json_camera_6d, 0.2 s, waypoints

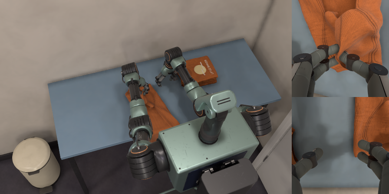R 111 -91 1873, -13 53 84, -87 35 -35, 59, tips 0 -39 145, 12 38 147, -12 38 147. L -20 -26 1848, 25 46 85, -95 28 13, 0, tips 0 5 142, 12 -8 145, -12 -8 145. Base. Camera 1616, 1 -55 -84
{"right": {"position": [0.111, -0.091, 1.873], "rotation": [0.481, 0.771, -0.418, -0.868, 0.350, -0.354], "gripper": 0.059, "thumb": [0.000, -0.039, 0.145], "index": [0.012, 0.038, 0.147], "middle": [-0.012, 0.038, 0.147]}, "left": {"position": [-0.020, -0.026, 1.848], "rotation": [0.182, 0.841, -0.509, -0.950, 0.283, 0.128], "gripper": 0.000, "thumb": [0.000, 0.005, 0.142], "index": [0.012, -0.008, 0.145], "middle": [-0.012, -0.008, 0.145]}, "base": [0.000, 0.000, 0.000]}

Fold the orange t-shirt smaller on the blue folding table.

{"right": {"position": [0.106, -0.090, 1.872], "rotation": [0.481, 0.770, -0.418, -0.868, 0.353, -0.348], "gripper": 0.060, "thumb": [0.000, -0.039, 0.145], "index": [0.012, 0.038, 0.147], "middle": [-0.012, 0.037, 0.147]}, "left": {"position": [-0.025, -0.025, 1.848], "rotation": [0.182, 0.841, -0.509, -0.949, 0.286, 0.134], "gripper": 0.000, "thumb": [0.000, -0.010, 0.133], "index": [0.012, 0.007, 0.138], "middle": [-0.012, 0.007, 0.138]}, "base": [0.000, 0.003, 0.001]}
